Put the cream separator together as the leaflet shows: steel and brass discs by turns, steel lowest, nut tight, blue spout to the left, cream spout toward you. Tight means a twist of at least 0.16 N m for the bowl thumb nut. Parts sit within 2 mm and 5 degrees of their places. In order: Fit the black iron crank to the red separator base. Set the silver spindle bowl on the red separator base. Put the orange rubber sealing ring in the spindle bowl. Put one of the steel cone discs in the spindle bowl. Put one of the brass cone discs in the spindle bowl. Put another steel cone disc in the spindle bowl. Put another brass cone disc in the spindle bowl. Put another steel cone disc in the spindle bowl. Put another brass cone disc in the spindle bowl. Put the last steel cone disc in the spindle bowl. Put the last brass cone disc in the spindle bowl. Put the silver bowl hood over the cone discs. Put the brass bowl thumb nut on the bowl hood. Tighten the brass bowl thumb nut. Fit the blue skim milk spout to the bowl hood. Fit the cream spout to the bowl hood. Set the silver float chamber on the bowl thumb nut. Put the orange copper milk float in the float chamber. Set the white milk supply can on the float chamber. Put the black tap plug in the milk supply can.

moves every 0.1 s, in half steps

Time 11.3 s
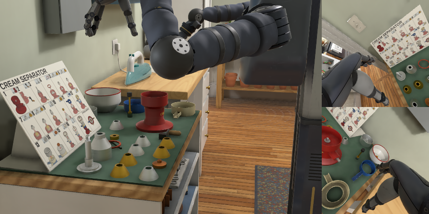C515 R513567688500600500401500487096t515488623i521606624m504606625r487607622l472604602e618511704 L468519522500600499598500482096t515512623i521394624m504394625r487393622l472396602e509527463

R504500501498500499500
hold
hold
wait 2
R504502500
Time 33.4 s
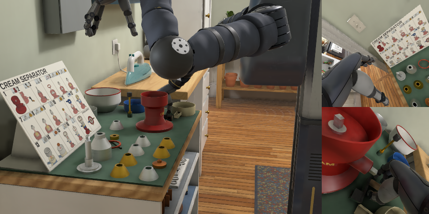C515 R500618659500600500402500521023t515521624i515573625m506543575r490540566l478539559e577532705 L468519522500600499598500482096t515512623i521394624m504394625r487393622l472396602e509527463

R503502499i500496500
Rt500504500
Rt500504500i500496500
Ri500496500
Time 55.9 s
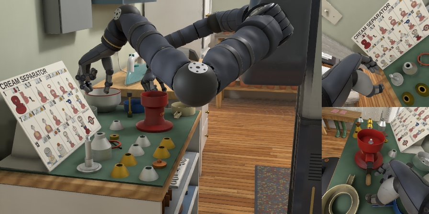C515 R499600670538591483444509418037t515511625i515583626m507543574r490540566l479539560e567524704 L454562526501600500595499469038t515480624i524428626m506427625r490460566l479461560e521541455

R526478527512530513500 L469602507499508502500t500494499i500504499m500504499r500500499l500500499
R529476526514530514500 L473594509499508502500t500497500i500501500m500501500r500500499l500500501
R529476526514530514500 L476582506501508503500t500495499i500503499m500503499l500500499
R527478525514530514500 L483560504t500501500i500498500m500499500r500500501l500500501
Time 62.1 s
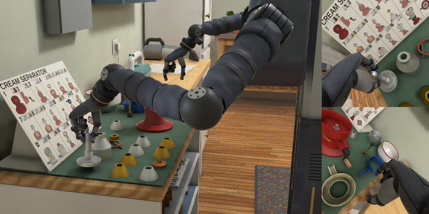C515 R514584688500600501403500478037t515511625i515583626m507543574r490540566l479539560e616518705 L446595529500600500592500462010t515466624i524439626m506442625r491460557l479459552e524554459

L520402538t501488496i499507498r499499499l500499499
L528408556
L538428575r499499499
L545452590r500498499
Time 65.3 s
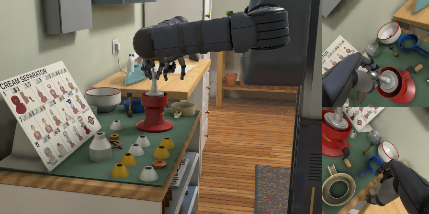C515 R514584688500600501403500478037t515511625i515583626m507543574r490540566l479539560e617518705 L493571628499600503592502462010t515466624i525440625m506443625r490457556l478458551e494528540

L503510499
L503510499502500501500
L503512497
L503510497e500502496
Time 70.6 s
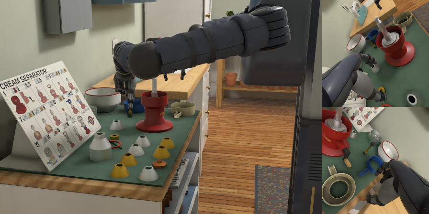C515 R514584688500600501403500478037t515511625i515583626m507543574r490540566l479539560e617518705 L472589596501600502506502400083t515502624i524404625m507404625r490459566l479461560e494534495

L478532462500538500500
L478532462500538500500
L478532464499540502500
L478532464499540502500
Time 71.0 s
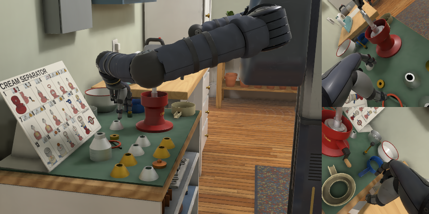C515 R514584688500600501403500478037t515511625i515583626m507543574r490540566l479539560e617518705 L466596588501600501477502403083t515502624i524404625m507404625r490459566l479461560e495539494

L478530464499538502500e498514527
L478530462499538502500e497510531
L478530462499538502500
L480532462497538501500
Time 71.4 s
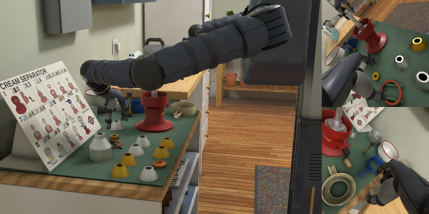C515 R514584688500600501403500478037t515511625i515583626m507543574r490540566l479539560e617518705 L461602580501600501451501413083t515502624i524404625m507404625r490459566l479461560e495542498

L481530467497536501500
L482526469499532502500
L487518478499524502500
L495510485499514502500
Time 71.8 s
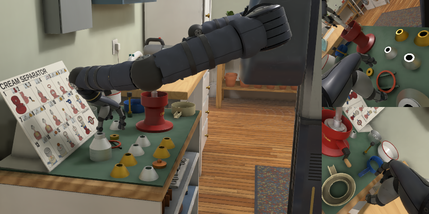C515 R514584688500600501403500478037t515511625i515583626m507543574r490540566l479539560e617518705 L457607575501600500434501425083t515502624i524404625m507404625r490459566l479461560e495543504

L500504494
L503502497500502500500
hold
hold
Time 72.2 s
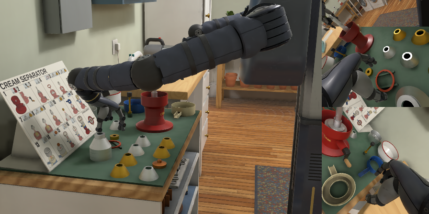C515 R514584688500600501403500478037t515511625i515583626m507543574r490540566l479539560e617518705 L457607574501600501433501426083t515502624i524404625m507404625r490459566l479461560e495544505

L503514499497500501500
L503528499
L503540499
L503544499499500502500
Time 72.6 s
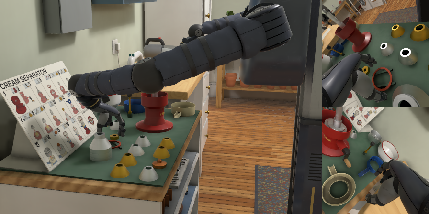C515 R514584688500600501403500478037t515511625i515583626m507543574r490540566l479539560e617518705 L456614574500600499433500426083t515502624i524404625m507404625r490459566l479461560e495546507

L504540500
L504528500
L505514498
hold
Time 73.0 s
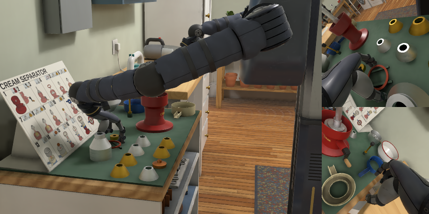C515 R514584688500600501403500478037t515511625i515583626m507543574r490540566l479539560e617518705 L456619574500600499433499426083t515502624i524404625m507404625r490459566l479461560e496549510

hold
hold
Lt500490500i500509500m500509500
Lt500487500i500512500m500513500
Lt500495500i500502500m500503500
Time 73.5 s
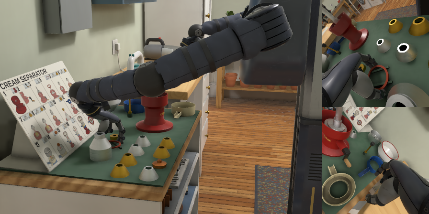C515 R514584688500600501403500478037t515511625i515583626m507543574r490540566l479539560e617518705 L456619574500600499433499426068t515495624i524412625m507412625r490459566l479461560e496549509

L503500499t500495500i500501500m500502500r500500499l500500499
Lt500490500i500503500m500503500r500500497l500500497
Lt500488500i500506500m500506500l501500497
Lr500500497
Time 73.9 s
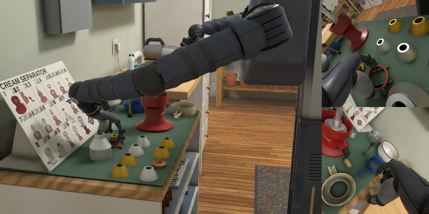C515 R514584688500600501403500478037t515511625i515583626m507543574r490540566l479539560e617518705 L456619574500600499432499426067t515493624i524411625m507411625r490460563l479461557e496549510

Lt501488500i499507500m499508499r500500497l501499497
hold
Lr500500497
Lm500507500r500500497l500500498
L504492500
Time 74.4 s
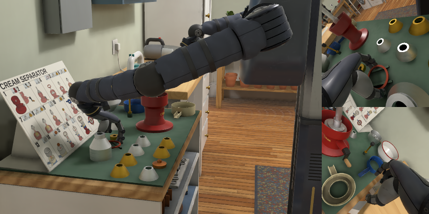C515 R514584688500600501403500478037t515511625i515583626m507543574r490540566l479539560e617518705 L456619574500600499433499426066t515493624i523412625m506412625r490460560l479460554e496549510

L504480500r500499497l500500498
L510464508500494500500e493480497
L521450523500484500500
L530438539500474500500r499499498l500499499
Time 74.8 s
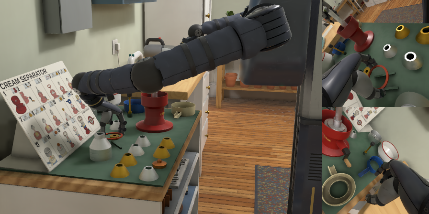C515 R514584688500600501403500478037t515511625i515583626m507543574r490540566l479539560e617518705 L458612576500600499436499423066t515493624i523412625m506412625r491459557l479460552e495545506

L538432551500466500500
L542430557500462500500
L543430560500462500500
L543432560500462500500r500499499l500499499e491466501
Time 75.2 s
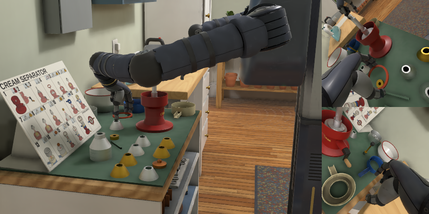C515 R514584688500600501403500478037t515511625i515583626m507543574r490540566l479539560e617518705 L467595590499600499462499407066t515493624i523412625m506412625r490458556l479459551e494540500

L542430559500460500500e489460506
L542430557500460500500e488460515
L544430558501462498500e487454523
L543430560503462499500e488454532
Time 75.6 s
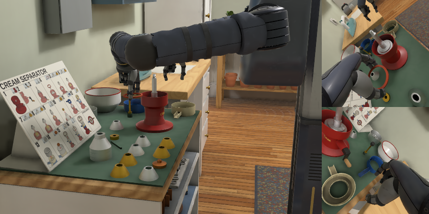C515 R514584688500600501403500478037t515511625i515583626m507543574r490540566l479539560e617518705 L476579602500600499490499401066t515493624i523412625m506412625r490457555l478458550e492529501

L543430560502462501500e489454541
L543432560500462500500e490452548
L543432560501460498500e492446555
L543440560501460498500t499487499m501506499e496452561
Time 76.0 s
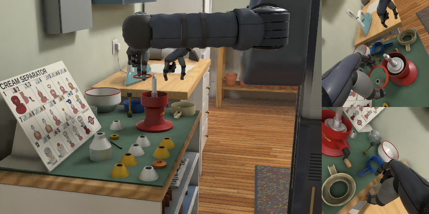C515 R514584688500600501403500478037t515511625i515583626m507543574r490540566l479539560e616518705 L484565615500600499519499402066t515493624i523412625m506412625r490457555l478458550e490517510

L544460558500462500500
L541484554500464500500
L538510551500466500500
L529526537500474500500
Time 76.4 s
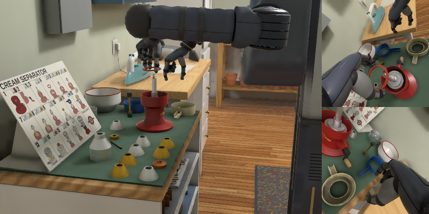C515 R514584688500600501403500478037t515511625i515583626m507543574r490540566l479539560e617518705 L492563627501600499543499410066t514493624i524412625m507412625r490457555l478458550e490512523

L516532519500486500500t502488500m500507499
L507524505
L503512499
hold
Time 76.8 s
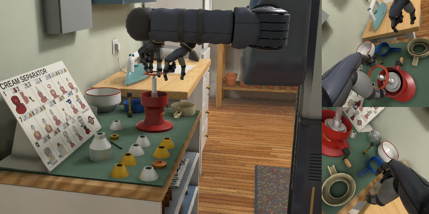C515 R514584688500600501403500478037t515511625i515583626m507543574r490540566l479539560e617518705 L493567628501600499547499411066t515493624i524412625m507412625r490457555l478458550e491514527

L504502500
hold
L504506500
L504516500501500503500
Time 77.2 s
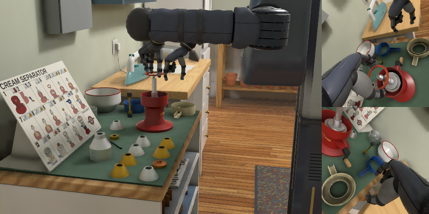C515 R514584688500600501403500478037t515511625i515583626m507543574r490540566l479539560e617518705 L493567628501600499546499411066t515493624i524412625m507412625r490457555l478458550e491514527

L504532500
L504548500
L504560501
L503564499e502536505
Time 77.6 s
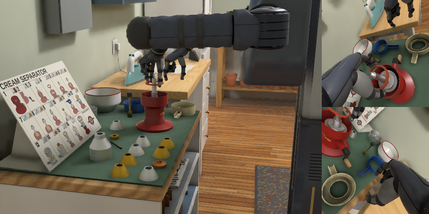C515 R514584688500600501403500478037t515511625i515583626m507543574r490540566l479539560e617518705 L494576629500600499546500411066t515493624i524412625m507412625r490457555l478458550e491520528

L503554499e502528501
L503538499e502524501
L504528500e502520501
L503520499e502516501
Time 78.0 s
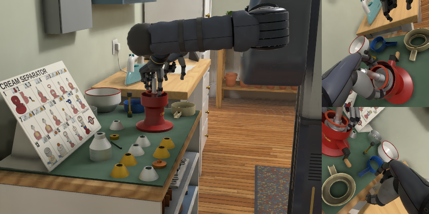C515 R514584688500600501403500478037t515511625i515583626m507543574r490540566l479539560e617518705 L494585629500600500546500411066t515493624i524412625m507412625r490457555l478458550e491525528

L503514499e501510498
hold
hold
hold
Lt500494500i500503500m500503500
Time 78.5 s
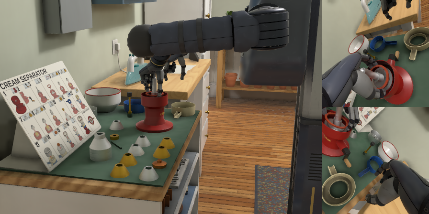C515 R514584688500600501403500478037t515511625i515583626m507543574r490540566l479539560e617518705 L494587629500600500546500411066t515493624i524412625m507412625r490457555l478458550e491526528

Lt500499500i500501500m500501500
Lt500501500i500498500m500498500
Lt500503500i500497500m500497500
Lt500503500i500496500m500496500
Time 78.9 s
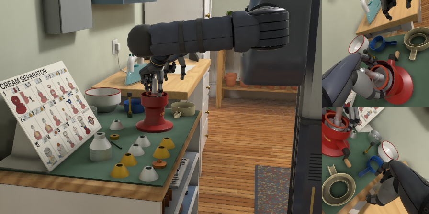C515 R514584688500600501403500478037t515511625i515583626m507543574r490540566l479539560e617518705 L494587629500600500546500411071t515496624i524410625m507410625r490457555l478458550e491526528

hold
Li500499500m500498500
Lt500503500
Lt500504500m500498500
Lm500497500
Lt500504500
Lt500505500
hold
Lt501506499m500496500
L503500499
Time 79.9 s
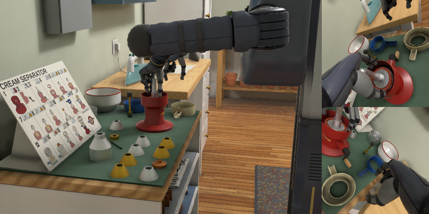C515 R514584688500600501403500478037t515511625i515583626m507543574r490540566l479539560e617518705 L494587629500600500546500411072t515496625i524409625m507410625r490457555l478458550e491525528

L503490499
L503476499t501506499m500496500
L503450499m500500499
L503426499t500499500m500502500r500501504l500501503
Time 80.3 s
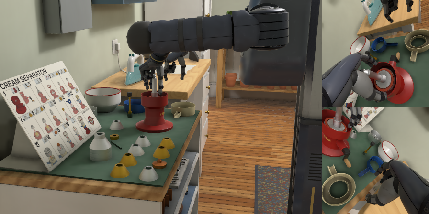C515 R514584688500600501403500478037t515511625i515583626m507543574r490540566l479539560e617518705 L493581629500600500546500411079t516502624i524409625m507406625r490457555l478458550e491522528

Re481500505 L503408499t499497500m500503500e498448495
L496412499t499493501i500505500m500505501r500502510l501503509e500448496
L470464499503500499500t499486500i500513500m500512500l501502507e499482491
L442528499t500486500m500512500e498526495
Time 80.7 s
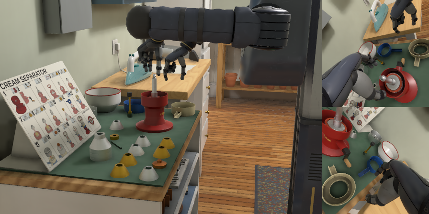C515 R514584688500600501403500478037t515511625i515583626m507543574r490540566l479539560e617518705 L492565629500600500546500411072t515497624i524411625m507410625r490459562l479461556e490513526

L428568498t500488500i500512500m500512500
L427578500501500503500t500490500i500512500m500512500
L430582499t500490500i500512500m500512500
L434580498t500491500i500512500m500512500
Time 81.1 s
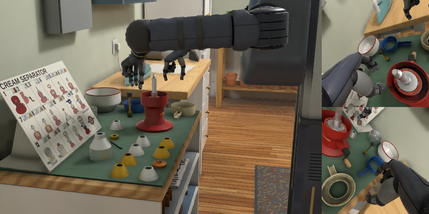C515 R514584688500600501403500478037t515511625i515583626m507543574r490540566l479539560e617518705 L475581629500600501546501411037t515480624i524430625m507428625r490460566l479461560e491523526

L434578498504500501500t500491500i500505500m500510500
L434578498t500491500i500505500m500505500e510548523
L438574500t501500500i500502500m500501500e513540527
L446564501t501496499i499506499m499503499r500500499l500500499
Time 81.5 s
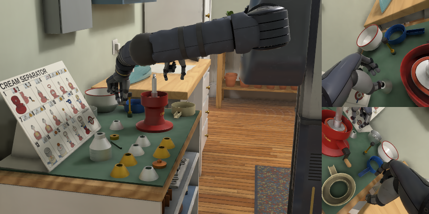C515 R514584688500600501403500478037t515511625i515583626m507543574r490540566l479539560e617518705 L460597629500600502546502411019t515471624i524437625m507437625r490460566l479461560e492532529

L464546499501498503500t500499500i500501500m499500500r500501500l501500500
L481526499t500495499i500501499m500502499r500500499l500500499
L496512499t499499501i500499501m500500501r500500501l500500501
Lt500499500i500501500m500501500
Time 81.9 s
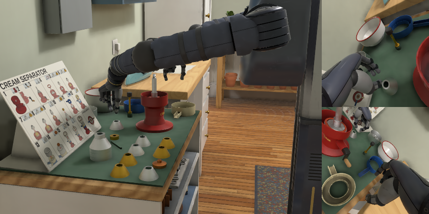C515 R514584688500600501403500478037t515511625i515583626m507543574r490540566l479539560e617518705 L454604629499600503547503412016t515469624i524439625m506438625r490460565l479461559e494537532

L503500497t500496499i500503499m500503499r500500499l500500499
Lt500499500i501500500m501500500r500500501l501500500
L503502499i500499500m500499500r500500501
L504512500i500498501r500500501l500500501
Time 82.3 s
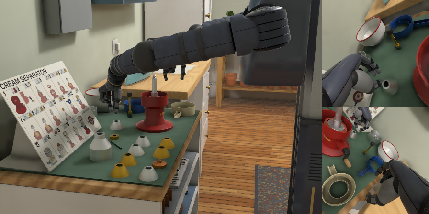C515 R514584688500600501403500478037t515511625i515583626m507543574r490540566l479539560e617518705 L454604629499600503547503412013t515468624i524439625m507439625r490460566l479461559e494537532

L504524500502502501500
L505538498
L505544498
L505538498
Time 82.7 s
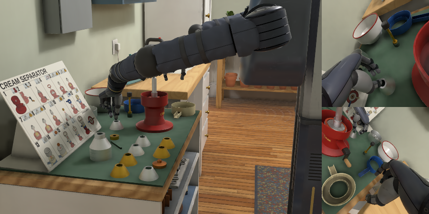C515 R514584688500600501403500478037t515511625i515583626m507543574r490540566l479539560e617518705 L454610629499600503546504411015t515468624i524439625m506438625r490460567l478461560e496542534

L504526500
L507514498
Lt500496500i500505500m500503500
Lt500495500m500504500
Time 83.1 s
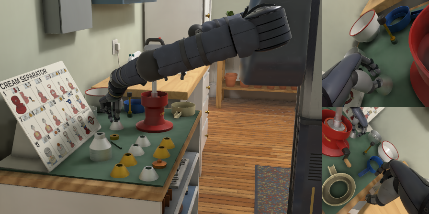C515 R514584688500600501403500478037t515511625i515583626m507543574r490540566l479539560e617518705 L454615629499600504546504411014t515467624i524439626m506439625r490460567l478461560e497544535

L504498495i500506500m500504500
L505498493t500495500i500506500m500504500
L507500494t500496500i500506500m500504500
Lt500497500i500501499m500504500
